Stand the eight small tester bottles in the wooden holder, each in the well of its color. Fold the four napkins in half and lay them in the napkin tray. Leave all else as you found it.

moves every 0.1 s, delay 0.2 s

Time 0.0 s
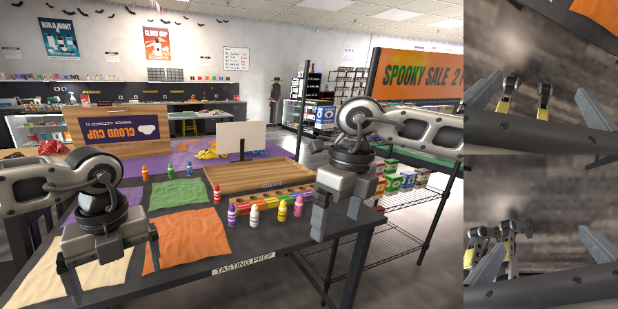C519 R551564333500600500586500552110e610524294 L450582318500600500585500552110e407522260 E468519

hold
B501500498
B502500493
B504500485
B506500477
B509500470
R501500500 B511500463
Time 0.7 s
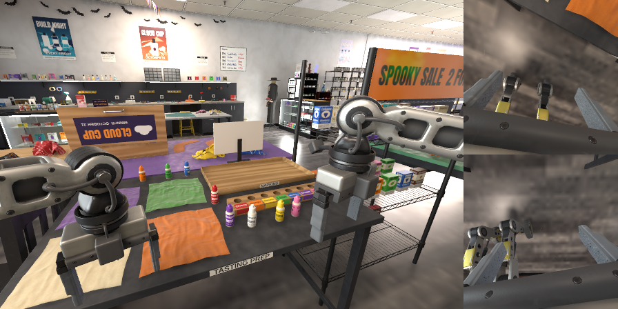C519 R551564333500600500586500552110e610524293 L450582318500600500585500552110e407522262 E468519

L501500501 B513499456
B514499450
B516499444
B518499438
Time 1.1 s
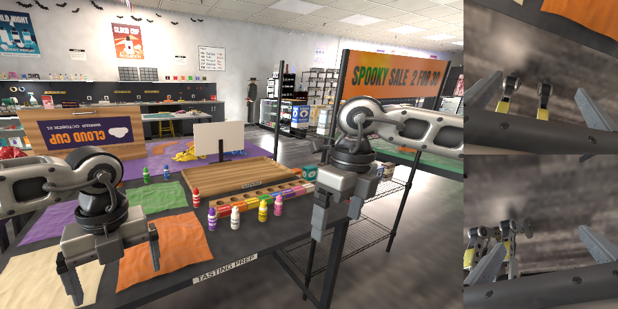C519 R551564333500600500586500552110e611523292 L450581318500600500585500552110e407522263 E469519

B520499433
B521499428
R501500500 B521499424
B522498421
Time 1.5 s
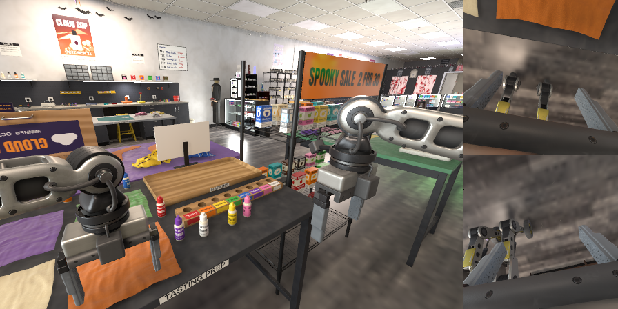C519 R551564333500600500586500552110e611523291 L450582318500600500585500552110e407522264 E468519

L501500500 B523498419
B524498417
B525498415
B525498414
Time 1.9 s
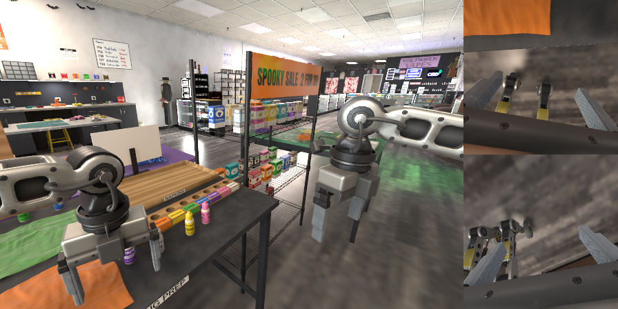C519 R551564333500600500586500552110e611523291 L450582318500600500585500552110e408522265 E468519

B525498414
B524498415
B524498416
B523498418
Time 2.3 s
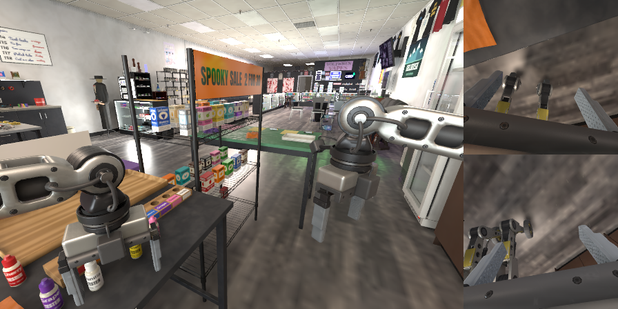C519 R551564333500600500586500552110e611523291 L450582318500600500585500552110e408522265 E468519

B522498421
B522499425
B521499428
B519499433
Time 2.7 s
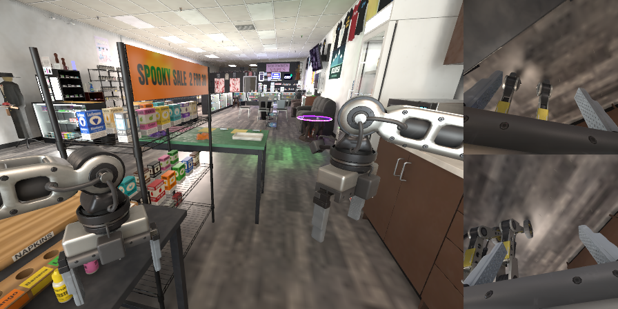C519 R551564333500600500586500552110e611523291 L450582318500600500585500552110e408522264 E468519

B517499438
B516499443
B515499449
L499500500 B513499456
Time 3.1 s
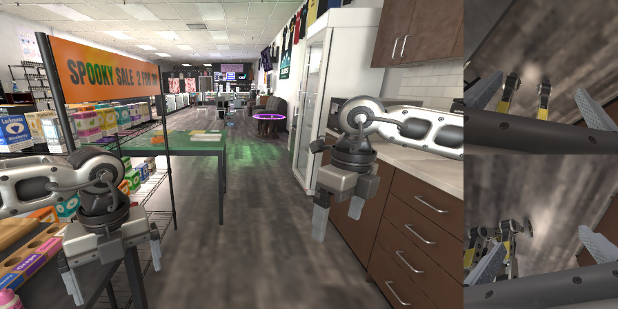C519 R551564333500600500586500552110e611523291 L450582318500600500585500552110e407522263 E468519

R499500500 B511500463
B509500470
B507500477
B504500484
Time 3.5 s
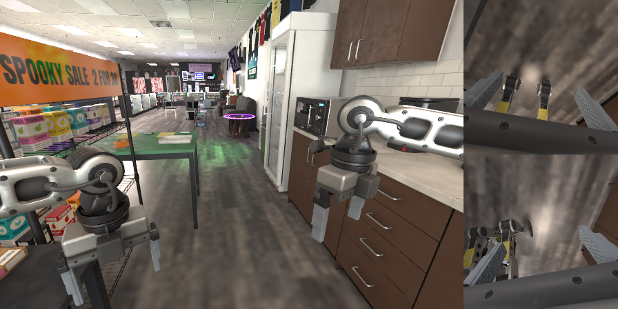C519 R551564333500600500586500552110e610523293 L450582318500600500585500552110e407522262 E468519

L499500499 B502500492
R499500500 B501500500
R499500500 B502500509
B505500517
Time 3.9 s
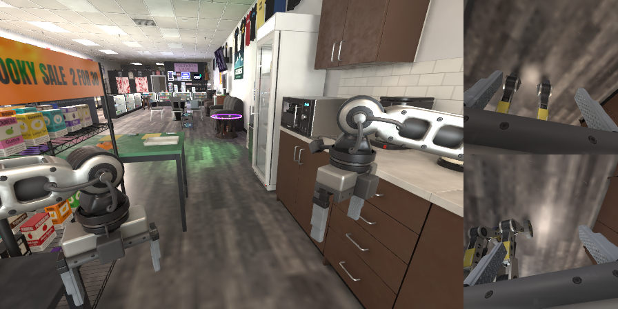C519 R551564333500600500586500552110e609524294 L450582318500600500585500552110e406522260 E468519

B508500526
B511500534
R499500501 B513501542
L499500500 B515501550
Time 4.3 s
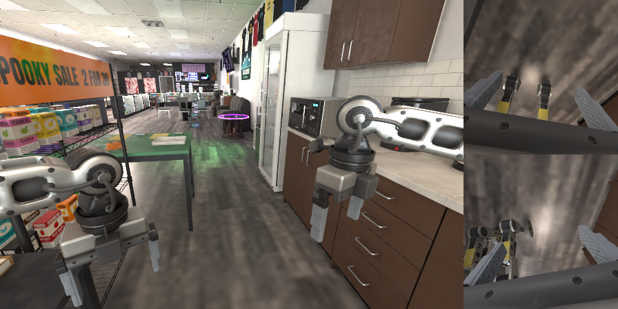C519 R551564333500600500586500552110e608524296 L449582318500600500585500552110e406522260 E468519

B517501557
R499500500 B518501563
B520501568
B522501573
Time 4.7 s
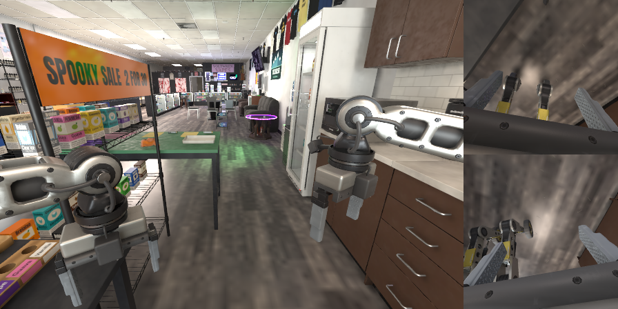C519 R551564334500600500586500552110e607524298 L449582318500600500585500552110e405522259 E468519

B523502577
B524502580
L499500499 B524502583
B525502584
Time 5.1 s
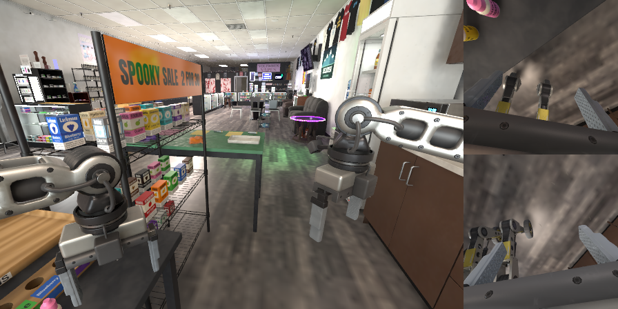C519 R551564334500600500586500552110e606524298 L449582318500600500585500552110e404522258 E468519

B525502585
R499500500 B525502584
B524502583
B524502580
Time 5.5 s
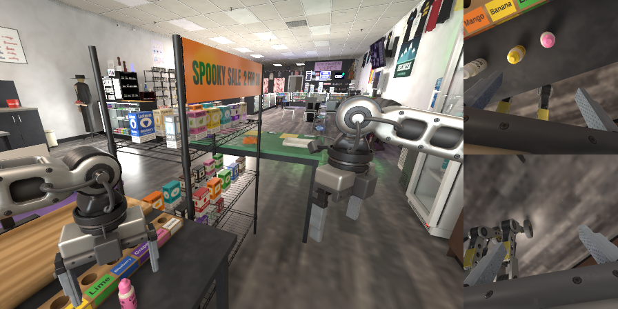C519 R551564334500600500586500552110e606524299 L449582318500600500585500552110e404522258 E468519

B523502577
B522501574
B520501569
B518501563
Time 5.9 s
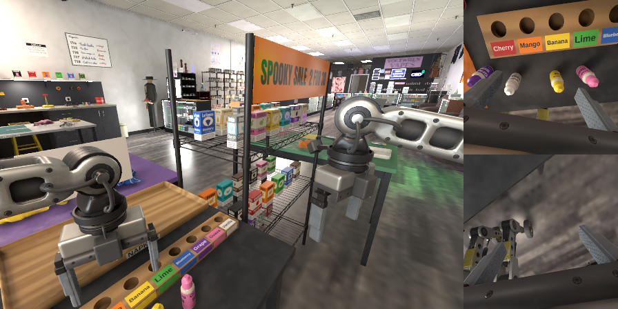C519 R551564334500600500586500552110e607524298 L449582318500600500585500552110e405522258 E468519

B517501557
B515501550
R501500500 L501500500 B513500542
B510500534
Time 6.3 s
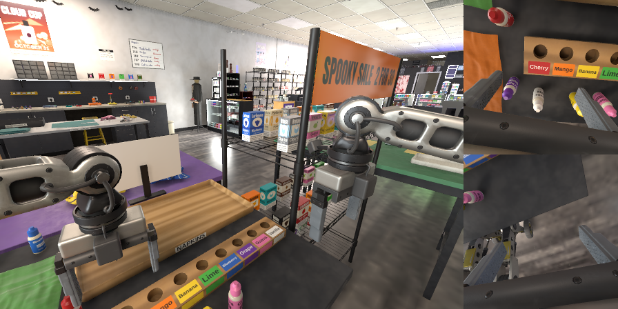C519 R551564334500600500586500552110e608524297 L449582318500600500585500552110e405522259 E468519

B508500526
B505500518
B502500510
R502500499 L501500501
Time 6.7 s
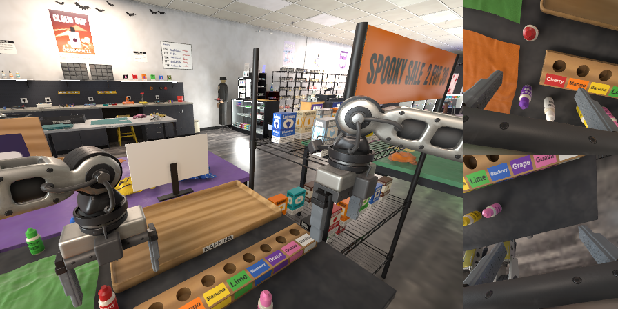C519 R551564334500600500586500552110e609524295 L449582318500600500585500552110e406522260 E468519

hold
L501500500
hold
hold
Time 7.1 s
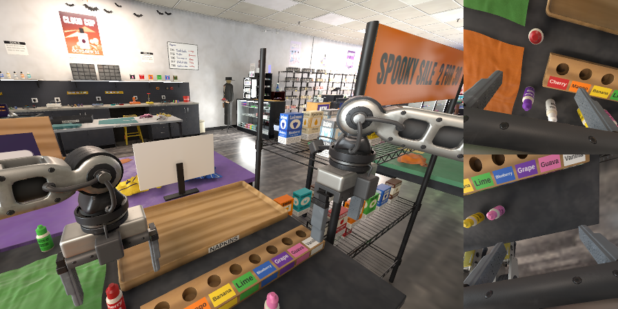C519 R551564333500600500586500552110e610523293 L450582318500600500585500552110e407523261 E468519

hold
E508510
E529536
E554568
E574593
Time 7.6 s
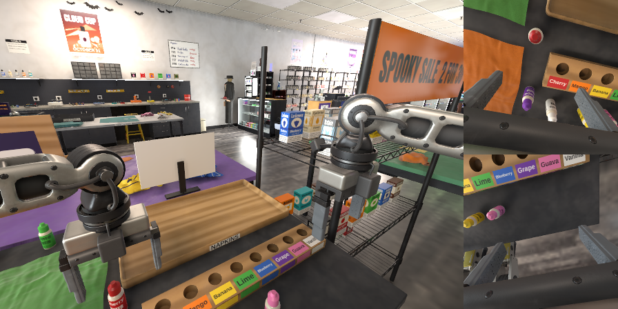C521 R555563332500600500587500549110e612523290 L453581320500600500587500549110e408522264 E470521

E579599
E566582
E542551
hold
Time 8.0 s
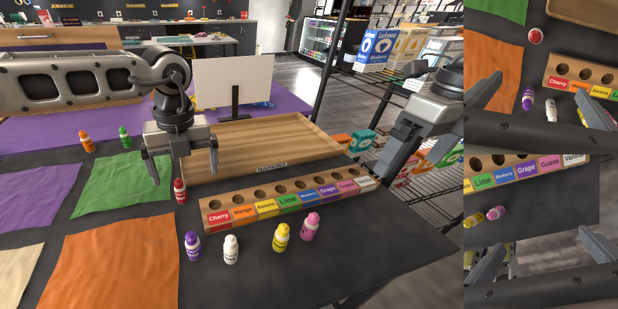C543 R583556313500600500598500520110e625515256 L482573333500600500598500520110e423514292 E488543

hold
hold
hold
hold
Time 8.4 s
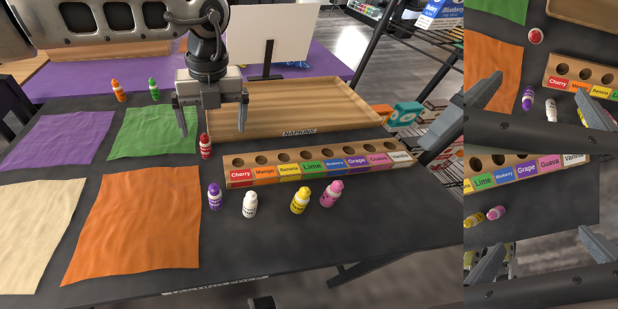C548 R589554308500600500599500513110e626513248 L490572334500600500599500513110e427512299 E492548

hold
R497502500500500500497 L499501502500500500497
R493504500500500500490 L498502504500500500487
R487508501 L496503506
R483511502500500500487e500509514 L495504508500500500485
R479514502e498497512 L493506511
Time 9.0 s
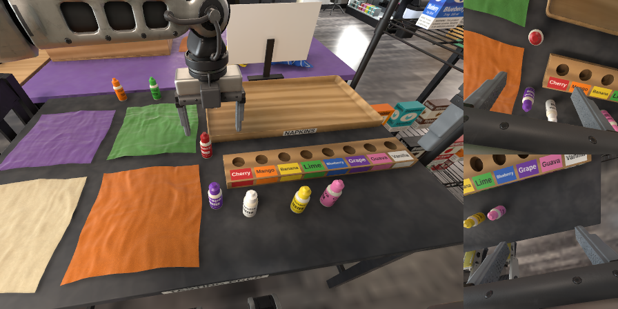C548 R587555308500600500599500513100e626516250 L489572336500600500599500514097e427513299 E492548

R476516502e494481511 L492506513
R472518502500500500486 L492507515500500500480
R467520503 L490509518
R464522503500500500486 L490512518500500500488
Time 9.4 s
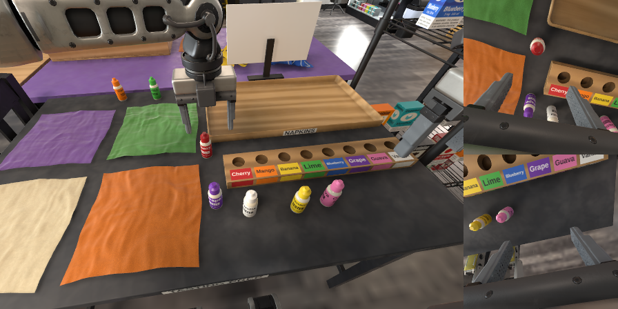C548 R577561309500600500599500513075e624509256 L486574340500600500599500514068e427515299 E492548

R463523503 L492514515
R466524503500500501491 L495515510
R473525502 L496516506
R482526501 L498517503
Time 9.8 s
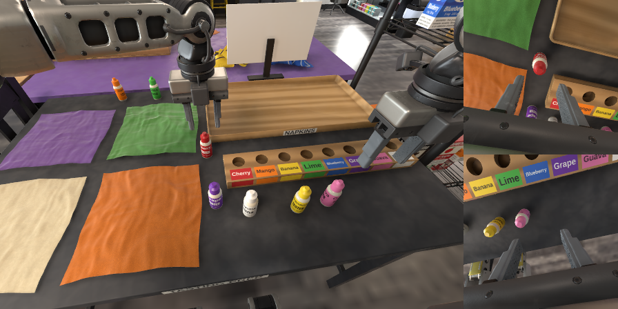C548 R563571310501600500599499513050e615495268 L483579347500600499599500514050e428519300 E492548

R490526501 L499516501
R496525501 L500514500
R499523500 L500512500
R500519500 L501511500
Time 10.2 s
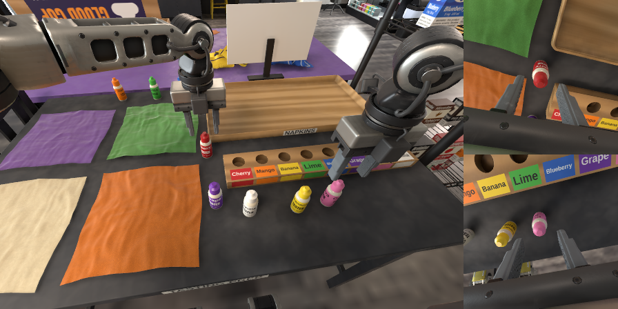C548 R556582311500600500599500513050e609494277 L482586348500600500599500514050e428522301 E492548

R500515500 L500509500
R500511501 L500506500
R500508500 L500504500
R500504500
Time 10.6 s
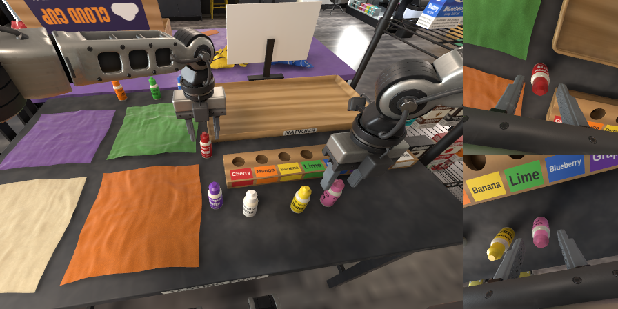C548 R555590311500600500599500513050e608496281 L482591348500600500599500514050e429525301 E492548

R501502500 L500501500
hold
R500500500
hold
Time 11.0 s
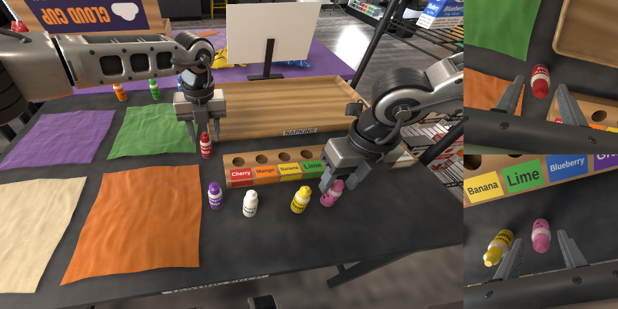C548 R556591311500600500599500513050e608496282 L482591348500600500599500514050e429525301 E492548

R500500500500500500495 L500500500500501500495
R500500500
R500500500500500500495 L500500500500500500495
hold
R500500500500500500495 L500500500500500500495
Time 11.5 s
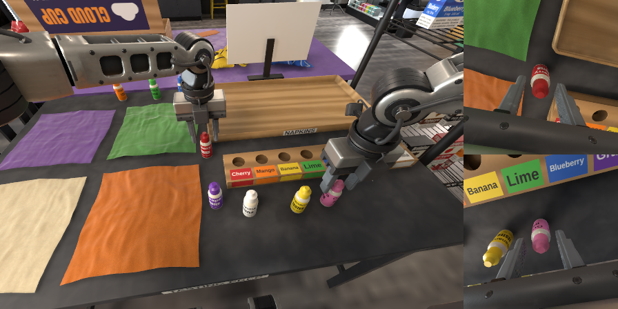C548 R555591311500600500599500513042e608496282 L482591348500600500599500513040e429525301 E492548

hold
R500500500500500500495 L500500500500500500495
hold
R500500500500500500495 L500500500500500500495
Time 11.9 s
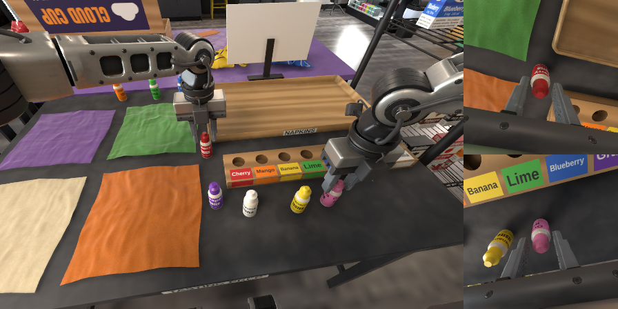C548 R555591311500600500599500513032e608496282 L482591348500600500599500513030e429525301 E492548

hold
R500500500500500500495 L500500500500500500495
hold
R500500500500500500495 L500500500500500500495
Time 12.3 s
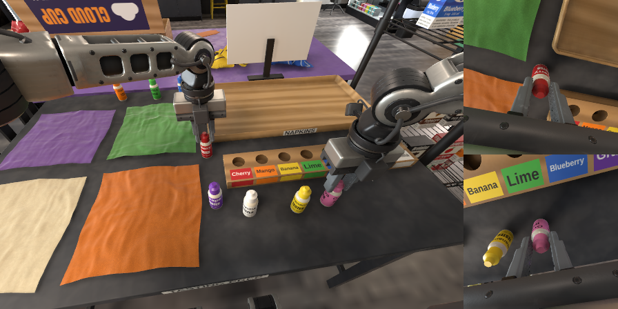C548 R555591311500600500599500513022e608496282 L482591348500600500599500513022e429525301 E492548

hold
R500500500500500500495 L500500500500500500495
R500500500500500500504 L500500500500500500504
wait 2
R500496500 L500498500
R500492500 L500496500
R500485500 L500491500
R500479500 L500488500
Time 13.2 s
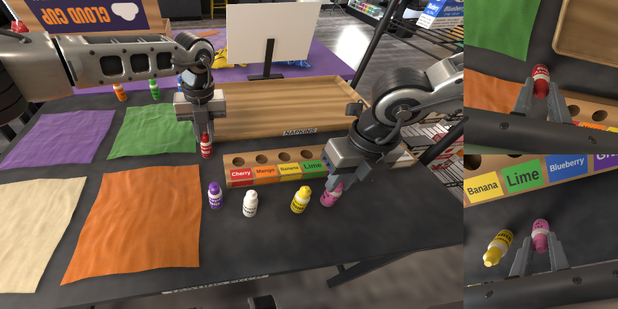C548 R555590311500600500599500513022e608496281 L482591348500600500599500513022e429525301 E492548

R503475502 L500484500
R508474507 L501481499
R516481516 L503480498
R524491523 L507482496
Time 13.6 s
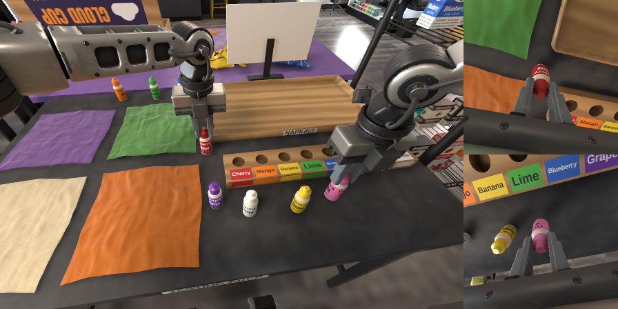C548 R556581311500600500599500513022e611494275 L482585348500600500599500513022e428521301 E492548

R529498527 L514487493
R531499529 L519492489
R532500530 L522496487
R532500530 L523499487
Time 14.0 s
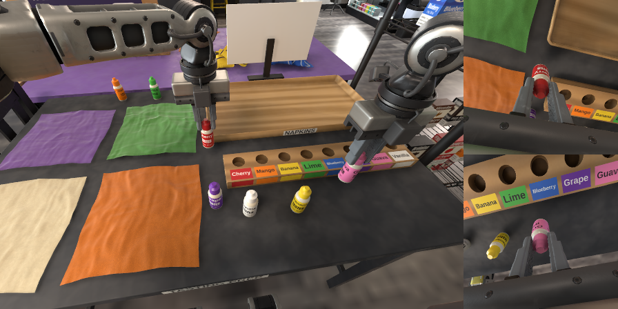C548 R567577321500600500599500513022e614498273 L486579346500600500599500513022e431518301 E492548

R531500529 L523500488
R531500529 L521500489
R529500528 L519500489
R527500526 L517500490
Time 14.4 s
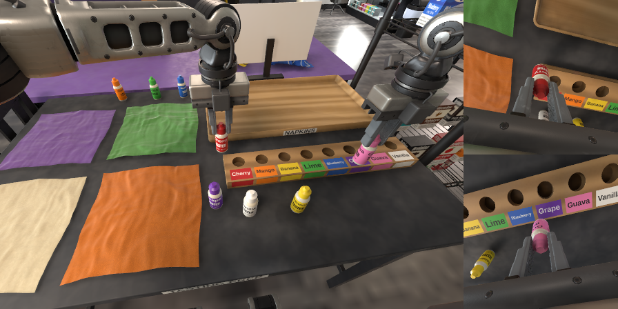C548 R580577334500600499599500513022e614500275 L495578341500600500599500513022e436518301 E492548

R524500523 L514501492
R521500520 L512502493
R516501516 L508504495
R512504512 L504506498e504498500
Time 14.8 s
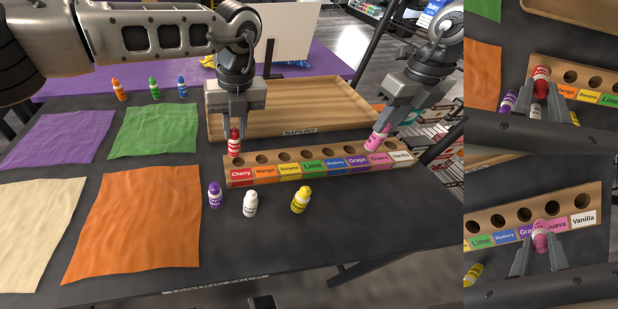C548 R591578344500600500599500513022e612501279 L502578337500600500599500513022e440518302 E492548

R507508507 L501508499e502498500
R503510503 L500507500e501503501
R501509501 L500505500
R500506500 L500503501
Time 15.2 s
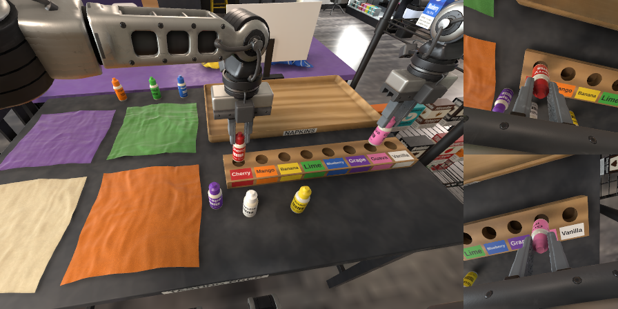C548 R596580348500600500599500513022e611503282 L504581336500600500599500513022e441518302 E492548

L500501500501500500500
hold
hold
hold
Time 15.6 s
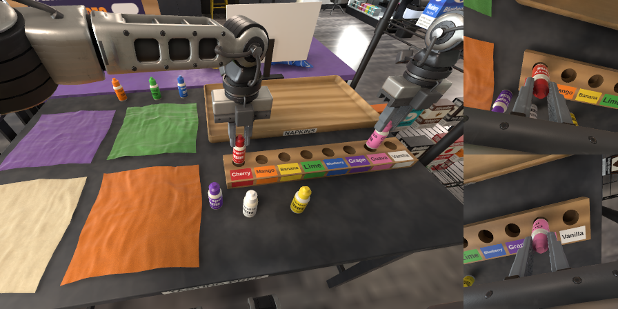C548 R596582348500600500599500513022e611503282 L504583336500600500599500513022e441519302 E492548

R500501500 L500500500
R500502500 L500501500500499501500
R500503499 L500503500
R500505499 L500505500
R500507499 L500507500
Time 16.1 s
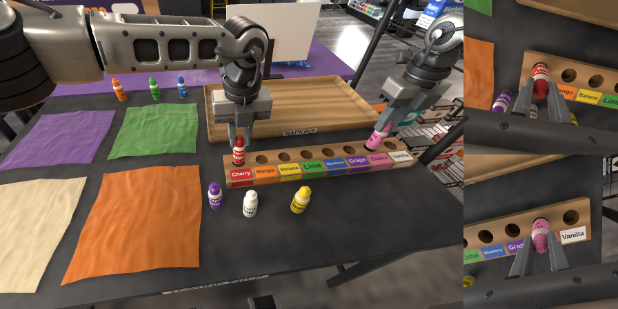C548 R596583349500600500599500513022e611504282 L504583336499600500599500514022e441519302 E492548

R500507500500499500500 L500507500
R500507500 L500508500
R500507500 L500508500
R500508500 L500507500
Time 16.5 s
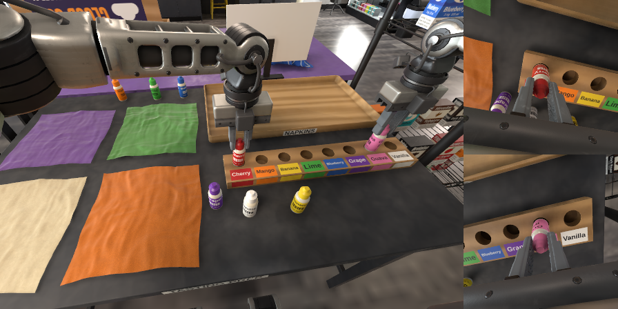C548 R596586348500600500599500514022e611504283 L504586336499600500599501514022e441521302 E492548

R500507500 L500506500
R500505500 L500505500
R500504500 L500504500
R500503500
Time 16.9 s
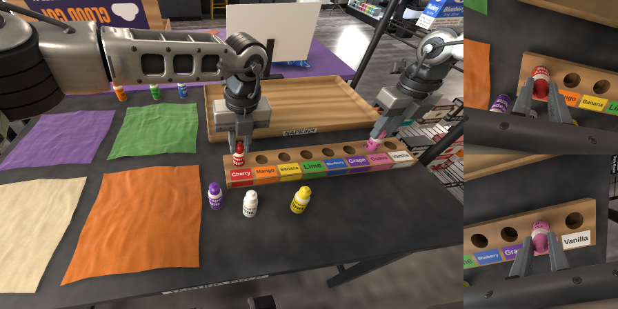C548 R596589348500600500599500514022e611505284 L504589336499600500599501514022e441522302 E492548

R500502500 L500502500
hold
hold
R500502500500500500520 L500501500499500500520
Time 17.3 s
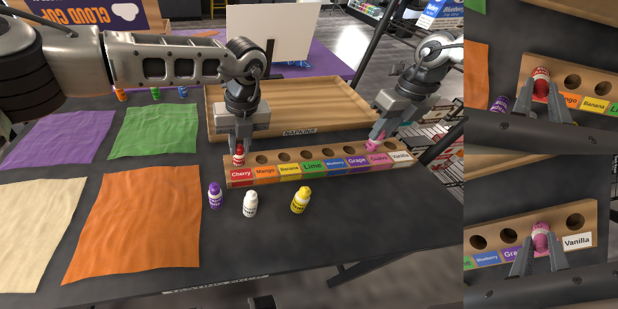C548 R596590348500600500599500514022e611506284 L504590336499600501599501514022e442523302 E492548

hold
hold
hold
hold
hold
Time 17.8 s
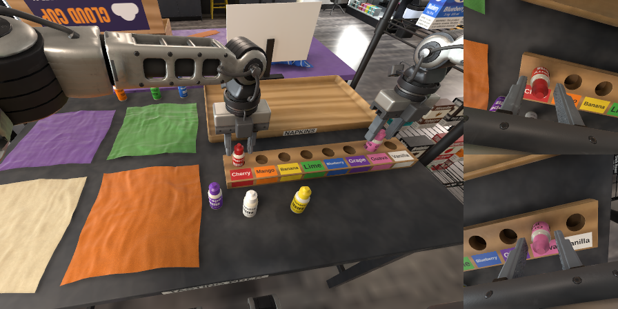C548 R596590348500600500599500514042e611506284 L504590336499600500599501514042e442523302 E492548

hold
R500496500 L500497500
R500491500 L500494500
R500484500 L500490500
R500478500 L499485500
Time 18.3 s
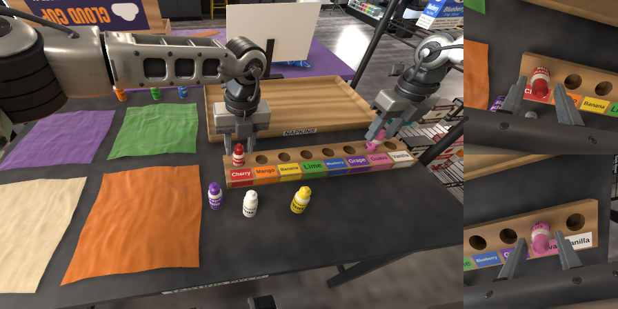C548 R596589348500600500599500514042e611505283 L504589336499600500599501514042e442522302 E492548

R497473498 L499480500
R493472495 L499476501
R484479489 L497475503
R476488483500500500503 L493476507502500500500
